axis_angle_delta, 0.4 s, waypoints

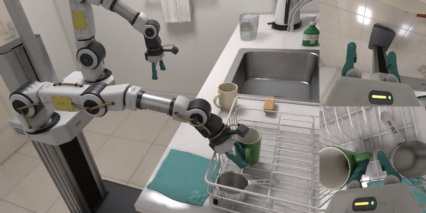R 766 -108 88, 63 0 -78, 0 -100 0, 21. L 341 252 153, 0 0 -100, 0 -100 0, 72. Camera 864 -692 690, -42 72 -55, 90 41 -15

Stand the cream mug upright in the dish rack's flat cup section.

right position: -3.3 -0.3 3.8; rotation: 0.54 0.69 -0.49 0.5; gripper: 5.0
left position: 5.8 -0.1 -0.7; rotation: -0.22 -0.74 -0.63 10.8; gripper: 3.2
